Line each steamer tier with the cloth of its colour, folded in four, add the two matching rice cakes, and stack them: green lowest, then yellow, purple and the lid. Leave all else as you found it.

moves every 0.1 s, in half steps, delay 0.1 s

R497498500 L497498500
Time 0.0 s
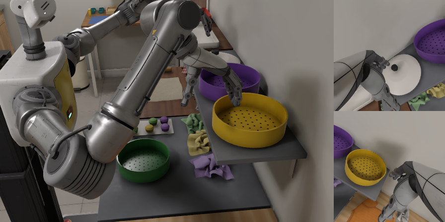C532 R527601423500600500599500510103t509490633i525612635m507613635r489613631e461601362 L526611572500600500400500490104t509510633i525388635m507387635r489387631e454605632

B495500500
B482500500
B466500500
B454500500
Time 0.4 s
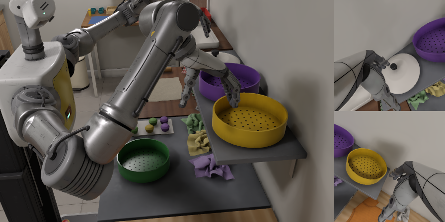C532 R525602422499600500599501510103t509490633i525612635m507613635r489613631e458601362 L523612572499600500400499490104t509510633i525388635m507387635r489387631e451605632

B448500500
B449500500
R506502503 B458500501
B473500501
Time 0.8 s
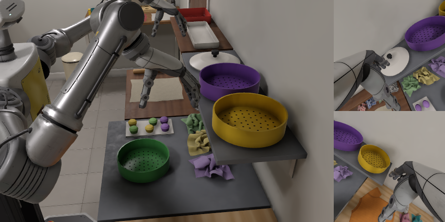C532 R500600420501600500599499510103t509490633i525612635m507613635r489613631e438600360 L498610569501600500400501490104t509510633i525388635m507387635r489387631e431605630

L514508504
hold
hold
hold
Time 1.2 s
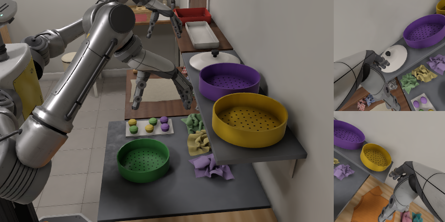C532 R499602420500600500599500510103t509490633i525612635m507613635r489613631e432601360 L497612569500600500401500490104t509510633i525388635m507387635r489387631e424605629

hold
hold
hold
hold
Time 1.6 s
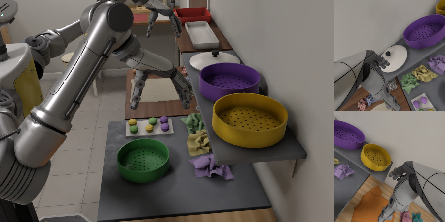C532 R497601420500600500599500510103t509490633i525612635m507613635r489613631e432601359 L495611569500600500401500490104t509510633i525388635m507387635r489387631e424605629

hold
hold
L485530484500510500500t500499500i500501500m500501500r500501500
L475562466500520500500t501496501i500504501m500504500r500504500
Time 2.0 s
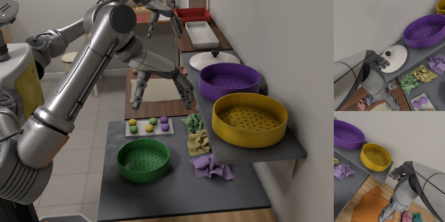C532 R498602420500600500599500510103t509490633i525612635m507613635r489613631e432601360 L496612569500600500400500490104t509510633i525388635m506387635r489387631e424605629

L475578458500524500500t501494501i500507501m500508500r500508500
L480576456500524500500t501493500i500507500m500510500r500510500
L481574455500524500500t501491500i500508500m500511500r500511500
L481572452499524499500t502491500i500509500m500511500r500510500
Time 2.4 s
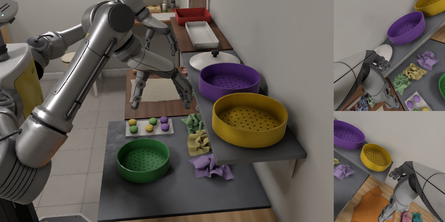C532 R498601420500600500599500510103t509490633i525612635m507613635r489613631e432601360 L492628560500600501400500508090t510502634i525396636m506397635r489396631e423613631

L483568451497524500500t502490500i500510500m500511500r500511500
L486566448499524501500t502489500i500511500m500511500r500511500
L490564447500522500500t502491500i500509500m500505500r500505500
L493562444500520500500t501496500i500503500m500505500r500505500
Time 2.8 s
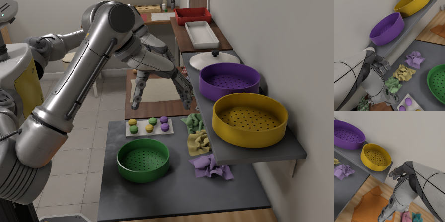C532 R497601420500600500599500510103t509490633i525612635m507613635r489613631e432601360 L489643549500600500403500525064t512490634i525408636m506410635r489410631e425623630

L495558440500520500500t501497500i500504500
L496554439500520500500t500496500r500503500
L496552436497520500500t501481498i499511499m500506499r500502500
L496552433497520500500t500499500i500501500m500502500r500502500
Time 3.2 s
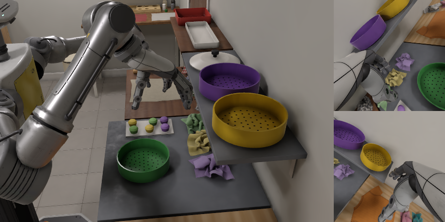C532 R498601420500600500599500510103t509490633i525612635m507613635r489613631e432601360 L488655537500600501408500539055t513485634i525413636m506414635r489413631e430632625

L498552432499522499500t500497500i500503500m500502500
L498550432500522500500t499506501i501498500r500502500
L498550432500520500500
L499550433499520499500t500501500i500501500m500501500
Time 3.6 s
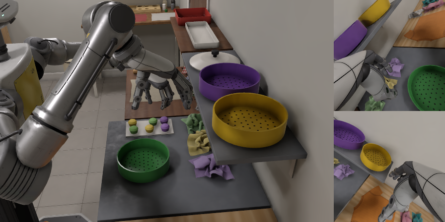C532 R498601420500600500599500510103t509490633i525612635m507613635r489613631e432601360 L488666522500600501415499553048t513481634i525417635m506416635r489415631e437641617

L499552433499520499500r500502500
L499554436499520499500t500498500m500501500
L499556439499520499500t500497500i500501500r500502500
L497560443499520499500t501491499i500504499m500502500
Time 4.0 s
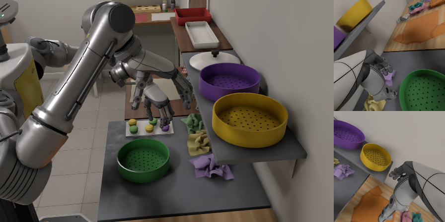C532 R498601420500600500599500510103t509490633i525612635m507613635r489613631e432601360 L489678508500600501424500565047t513481634i525418636m506417635r489417631e442649607

L498562448500518500500t500499500i500502500m500501500
L500566449500516500500t500502500i501500500m500501500
L498570450497514500500i500498500
L500574452497514500500i500499500
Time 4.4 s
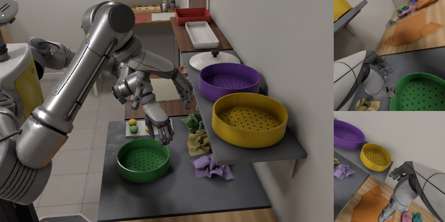C532 R498601420500600500599500510103t509490633i525612635m507613635r489613631e432601360 L489691496500600501432499574043t514478634i525420635m506418635r489418631e444657598

L499576455499514499500e502534463
R497498503 L499572460499512499500e500532465
L498544477499508499500
L499514493
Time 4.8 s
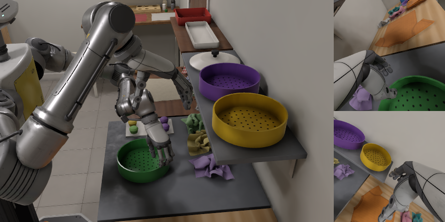C532 R498601420500600500599500510103t509490633i525612635m507613635r489613631e432601360 L489707487500600500440499580045t514480634i525419635m506419635r489418631e444665590

hold
L497498503
hold
hold
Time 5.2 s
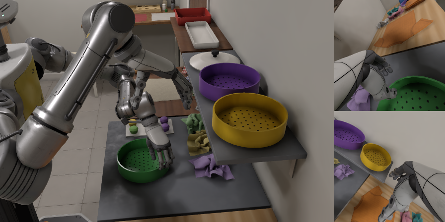C532 R498601420500600500599500510103t509490633i525612635m507613635r489613631e432601360 L489708486500600500440500580045t514480634i525419635m506419635r489418631e444666590

L497498503
L496496504
hold
hold
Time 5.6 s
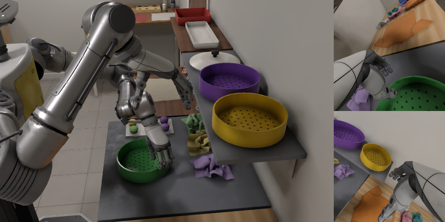C532 R498601420500600500599500510103t509490633i525612635m507613635r489613631e432601360 L489707486500600500440500580045t514480634i525419635m506419635r489418631e444667590

hold
L499514501t500498500i500501500r500501500
L499532501t500493499i500504500m500502500r500502500
L499540501t500499500i500501500m501500500
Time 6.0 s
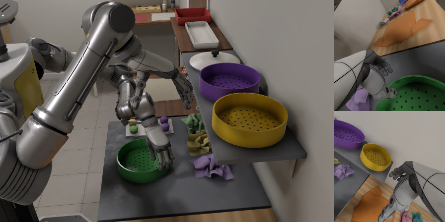C532 R498601420500600500599500510103t509490633i525612635m507613635r489613631e432601360 L489709486500600500440500580044t514479634i525419635m506419635r489418631e443667590

L499538501t500493499i500504500m500502500r500502500
L497538500t500501500i500500501
L496536501t500498500i500502500
L499522501t499503501i500499500
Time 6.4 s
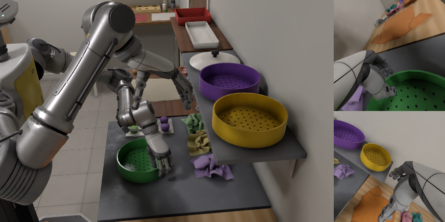C532 R498601420500600500599500510103t509490633i525612635m507613635r489613631e432601360 L489718486500600500440500580037t515475633i525422636m506421635r489420631e441672589

hold
hold
L497498503
Lt500497500i500502500m500501500r500502500
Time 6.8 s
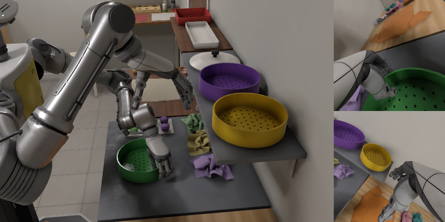C532 R498601420500600500599500510103t509490633i525612635m507613635r489613631e432601360 L489720486500600500440500580040t514477634i525422636m506421635r489421631e440673589

Lt501494500i500506500m500504500r500505500
Lm500504500r500505500
Lt501495500i500506500m500504500r500505500
Lt501495500i500506500m500504500r500505500
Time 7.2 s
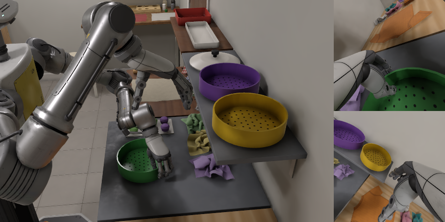C532 R498601420500600500599500510103t509490633i525612635m507613635r489613631e432601360 L489720486500600500440500580030t515472634i525427636m506424635r489425631e440674589

Li500506500m500504500r500505500
Lt501496500i500506500m500504500r500505500
Lt501496500i500506500m500504500r500505500
Lt501496500i500506500m500504500r500505500
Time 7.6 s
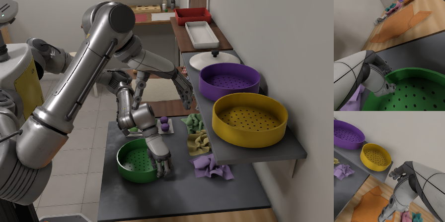C532 R498601420500600500599500510103t509490633i525612635m507613635r489613631e432601360 L489720486500600500440500580019t516467634i525434636m506429635r489431631e440674589

Lt501496500i500506500m500504500r500505500
Lt501496500i500506500m500505500r500505500
Lt501496500i500502499m500505500r500505500
Lt501496500m500505500r500505500
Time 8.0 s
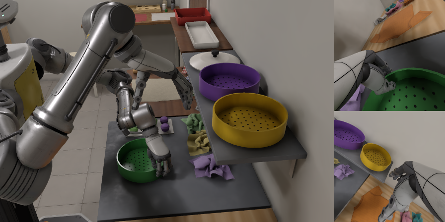C532 R498601420500600500599500510103t509490633i525612635m507613635r489613631e432601360 L489720486500600500440500580008t516462634i525440636m506435635r489437631e440674589

Lt501496500m500505500r500505500
Lt501496500m500505500r500505500
Lt501496500i500499500m500505500
Lt501496500m500505500
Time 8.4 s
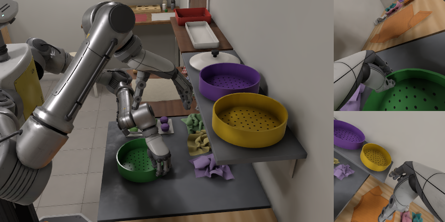C532 R498601420500600500599500510103t509490633i525612635m507613635r489613631e432601360 L489720486500600500440500580001t517457635i525440635m506441636r489444632e440674589

Lt500496498i499502499m500501499
Lt501488495i499506498m500503498
Lt502480491i498510496m500505496
Lt502480492i498510497
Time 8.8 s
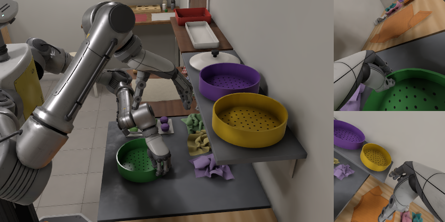C532 R498601420500600500599500510103t509490633i525612635m507613635r489613631e432601360 L489720486500600500440500580000t518456634i525441634m506441635r489445632e440674589

Lt502481493m500506497r500501500
L497494503t501482493r500504498
L496490504t501482493i499510496
L494490508t501482493m499507497
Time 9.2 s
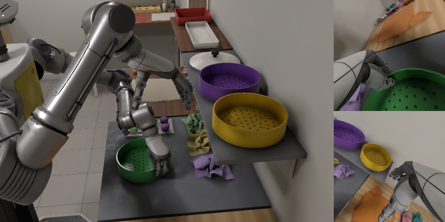C532 R498601420500600500599500510103t509490633i525612635m507613635r489613631e432601360 L489720487500600500440500580000t518455634i524442635m507441635r489445631e440673589

L491490511t501482492
L487494515t501482492r500502499
L484496518t501482492i498509496
L480498523t501482492
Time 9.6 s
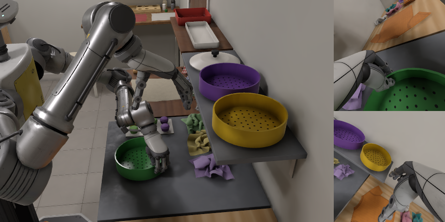C532 R498601420500600500599500510103t509490633i525612635m507613635r489613631e432601360 L487719489500600500440500580000t518455634i525442635m506441635r489446631e439673591

L477496531t501482492
L473498535t501482492
L470498538t501482493
L470498538t501482493i498510496r500501500
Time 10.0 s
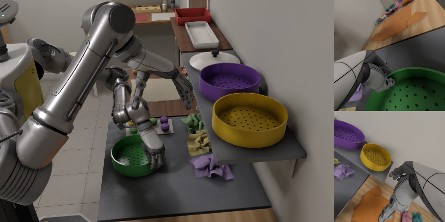C532 R498601420500600500599500510103t509490633i525612635m507613635r489613631e432601360 L483719495500600500440501580000t518455633i525442635m506442635r489446631e435674597

L471498537t501482493
L473498535t501482493
L476498533t501482492
L479498527t501482493
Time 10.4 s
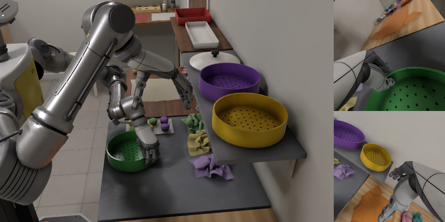C532 R498601420500600500599500510103t509490633i525612635m507613635r489613631e432601360 L477718502501600500440501580000t518455634i524442635m506442635r489446631e430674604

L483498520t501482493
L488500514501500501500t501482493
L491502511t501482493
L493504507t500482493
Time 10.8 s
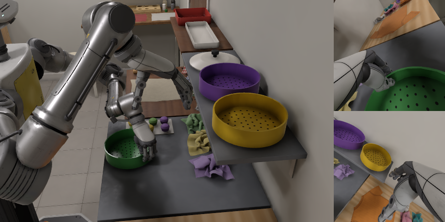C532 R498601420500600500599500510103t509490633i525612635m507613635r489613631e432601360 L474719506500600500440500580000t518455634i524441635m506442635r489446631e427673609

L494506505t500482493
L496504504t500482493
Lt500482493
Lt500482493
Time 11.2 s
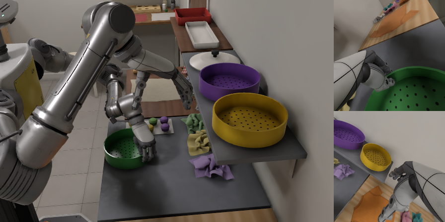C532 R498601420500600500599500510103t509490633i525612635m507613635r489613631e432601360 L474720507500600500440500580000t518455634i524441635m506442635r489446631e426674609

Lt500482493
Lt500486495i499508497m500504498
Lt500495498i500503499m500501499
Lt500501500i500499500m500499500r500499500
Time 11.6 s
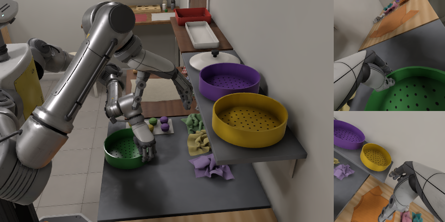C532 R498601420500600500599500510103t509490633i525612635m507613635r489613631e432601360 L474720507500600500440500580000t518455634i524441635m507442635r489446631e426674609

hold
Li500499500m500499500r500498500
Lt500501500i500499500m500499500
Lt500503500i500497500m500497500r500496500
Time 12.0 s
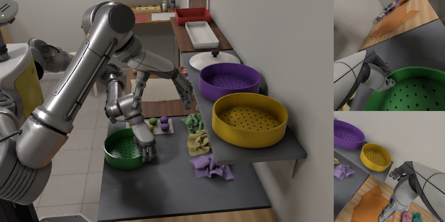C532 R498601420500600500599500510103t509490633i525612635m507613635r489613631e432601360 L474720507500600500440500580001t517457634i524440635m507440635r489445631e426674609

Lt499508500i500493500m500494500r500491500
Lt498511500i500490500m500491500r500491500
Lt498512500i500488500m500489500r500487500
Li500492500r500488500
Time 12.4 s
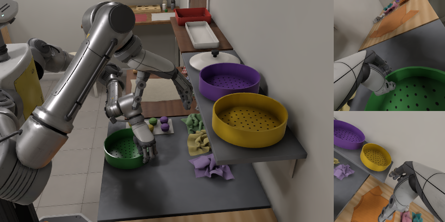C532 R498601420500600500599500510103t509490633i525612635m507613635r489613631e432601360 L474720507500600500440500580017t516466634i524431635m507433635r489436631e426674609

Lt499505500i500497500
hold
hold
hold
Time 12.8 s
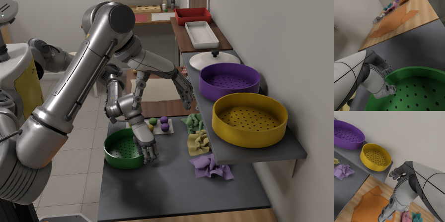C532 R498601420500600500599500510103t509490633i525612635m507613635r489613631e432601360 L474720507500600500440500580029t515472634i524426635m507426635r489426631e426674609

hold
R491524505500496500500t500503501i500497501m500497500r500497500 L499478501
R485550511500494500500t500508502i500496501r500494500 L499458499
R482564510500492500500t500501500i500499500m500499500r500499500 L499450499
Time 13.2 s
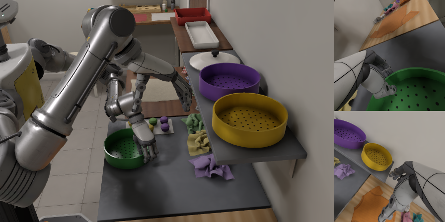C532 R497605420500600500599500512103t509491633i525611635m507611635r489611631e431602359 L474717507500600500440500580029t515472634i524426635m507426635r489426631e426673609

R484564512500492500500t500502500i500498500m500497500r500498500 L500452500
R485566513500492500500t500502499i500496499m500495500r500496500 L500460500e517472504
R488566514500492500500t501504500i500495500 L501470501e514476504
R491568514501490499500t501504500i500496500m500495500r500495500 L504478504500496500500e508486500
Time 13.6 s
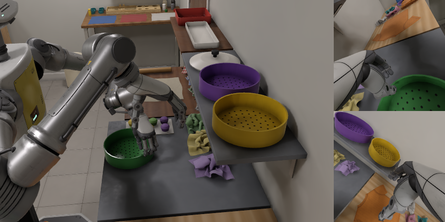C532 R494619422500600500598500517094t510496634i525606636m506607635r489607631e426607355 L474708506500600500440500580029t515472634i524426635m507426635r489426631e430668610

R492570515501488499500t501504500i500495500m500495500r500495500 L508484506499494499500e504492502
R491570517500486500500t501504500i500495500m500495500r500495500 L514488509499492499500e503494500
R492570518500486500500t501505500i500495500m500494500r500495500 L519488515500492500500
R495572518500486500500t501504500i500495500m500495500r500495500 L525490518500490500500
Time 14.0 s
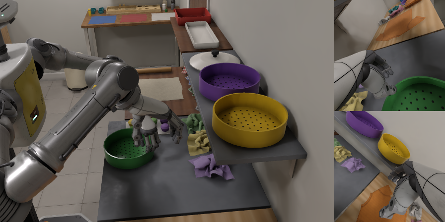C532 R493634425500600500596500526083t510501634i525600635m506601635r489601631e422612352 L477706508500600500437500577029t515472634i524426635m507426635r489426631e431665611

R495574518500486500500t501505500i500495500m500494500r500495500 L527492518500490500500
R495574518500486500500t501504500i500495500m500495500r500495500 L529492520500492500500
R493576519500484500500t501505500i500494500m500494500r500494500 L532492520500492500500
R493576519500486500500t501507500m500495500r500495500 L532494520500492500500
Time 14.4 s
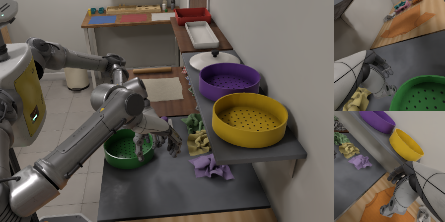C532 R492650429500600500593500536071t511507634i525594635m506594635r489595631e421619350 L483704512500600500432500573029t515472634i524426635m507426635r489426631e431663611

R493576519500486500500i500494500m500494500r500495500 L533498521500492500500
R495578521501486499500t501507500i500495500m500495500r500495500 L533500521499492499500
R496578522501488499500i500495500m500495500r500495500 L534502520500492497500
R499578523500488500500t501504500i500495500m500495500r500495500 L537506520501494499500
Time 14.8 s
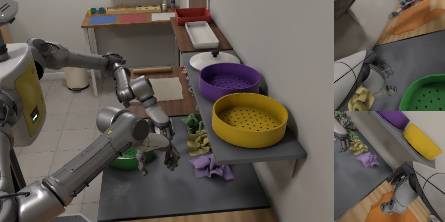C532 R492667433500600500589500546057t513514634i525587635m506587635r489588631e420627350 L490704515500600499428500569029t515472634i524426635m507426635r489426631e432662612

R500578524500488500500t501505500i500495500m500495500r500495500 L542508519500494500500
R502582526500488500500t501507500i500495500m500495500r500495500 L546512521500494500500
R503582527500490500500t501505500i500495500m500495500r500494500 L547516522500494500500
R503582527500490500500t501506500i500495500m500495500r500495500 L547520522500494497500
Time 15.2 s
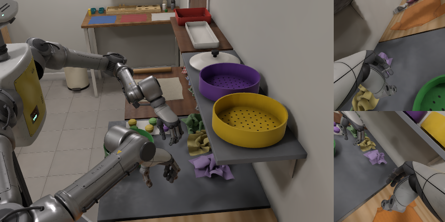C532 R493685438500600500585500553044t514520634i525581636m506581635r489582631e422637352 L500706519499600500425499566029t515472634i524426635m507426635r489426631e433661611

R503576527499488499500t500503500i500495500m500495500r500495500 L544520522500494497500
R500548518t500503500i500495500m500495500r500495500 L528512516
R498516507501498499500t500503500
Rt500502500m500499500
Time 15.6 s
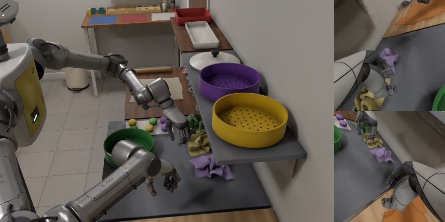C532 R494698442500600499581500558034t514524634i525575636m506575635r489575631e424647356 L508710523500600500423500563029t515472634i524426635m507426635r489426631e434662609

Rt501511498i500493499m500497499
Rt500500501i501500500m500499500
Rt500501500i500499500 L499500501
R498496504t499497501i500503501
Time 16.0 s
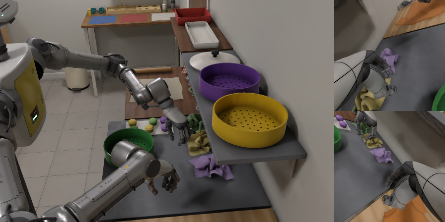C532 R493698442500600500581500558026t515530634i525571635m506573635r489574631e424647355 L508710523500600500423500563029t515472634i524426635m507426635r489426631e434662609

Rt500499500i500502500m500501500 L499500501
hold
hold
hold
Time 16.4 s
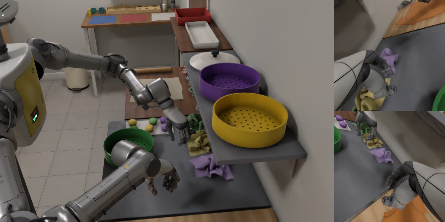C532 R493697442500600500581500558030t515528634i525574635m506574635r489574631e424647356 L508710523500600500423500563029t515472634i524426635m507426635r489426631e434662609

hold
hold
R493498504503502503500
R487500509508508509500
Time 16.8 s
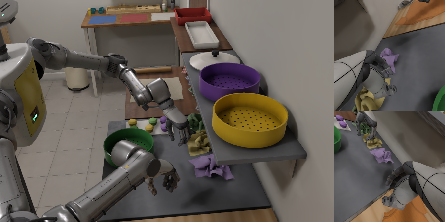C532 R493697442500600500581500558030t515528634i525574635m506574635r489574631e424647356 L508710523500600500423500563029t515472634i524426635m507426635r489426631e434662609

R479502516515514516500
R472504523520520525500e503508503
R466504528525526534500e504502502
R462500532531534540500e501504501
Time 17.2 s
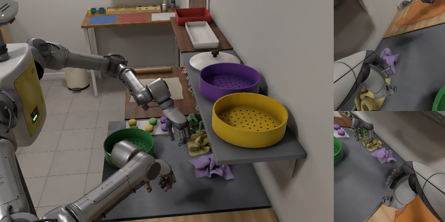C532 R487698447483597516588507546030t515528634i525574635m506574635r489574631e424648356 L508710523500600500423500563029t515472634i524426635m507426635r489426631e434662609

R459496535534540547500e499508501
R454494539535546557500e500508503
R455490540536552564500e500508503
R458486540537558571500e500508503
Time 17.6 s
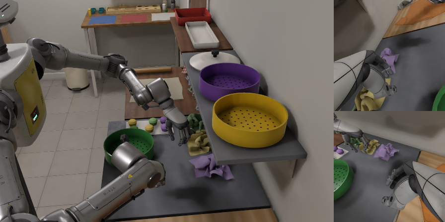C532 R479697455462581544592530525030t515528634i525574635m506574635r489574631e423649356 L508710523500600500423500563029t515472634i524426635m507426635r489426631e434662609

R464482538537562580500e499508501
R473476535534566588500e500510503
R481474530531570596500e500508503
R489478526527572602500e499508501
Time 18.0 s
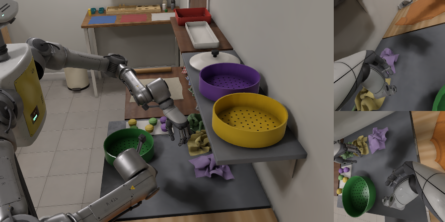C532 R472691464455538581565576500030t515528634i525574635m506574635r489574631e423650355 L508710523500600500423500563029t515472634i524426635m507426635r489426631e434662609

R498480518524572607500e497510503
R505486512521572613500e497512503
R511492506517570617500e497512503
R514498501514566620500e497512503
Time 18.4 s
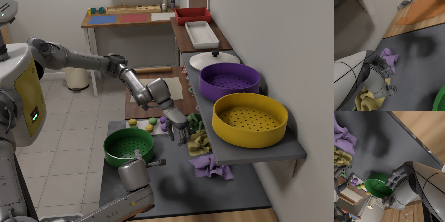C532 R474686468491499600489599500030t515528634i525574635m506574635r489574631e421651355 L508710523500600500423500563029t515472634i524426635m507426635r489426631e434662609

R514504495511562622500e497510503
R513512491509558624500e497512503
R513516488508552622500e499510501
R512518486508548619500e499508501
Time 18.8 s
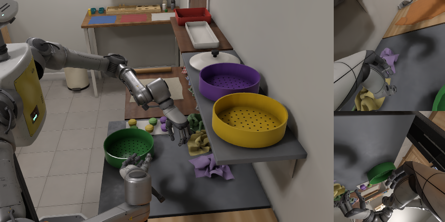C532 R479688466536505593421554528030t515528634i525574635m506574635r489574631e420652355 L508710523500600500423500563029t515472634i524426635m507426635r489426631e434662609

R509520483508544617500
R507520483509538611500
R504520483510534604500
R504518486509530597500
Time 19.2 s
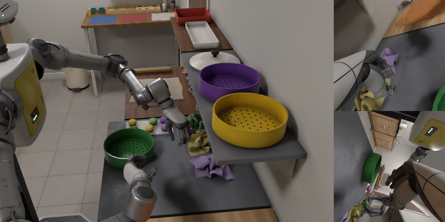C532 R482694462546537581419479555030t515528634i525574635m506574635r489574631e419653355 L508710523500600500423500563029t515472634i524426635m507426635r489426631e434662609

R502516487510526588500
R502512487509522578500
R502510487508518568500
R502508490508514557500
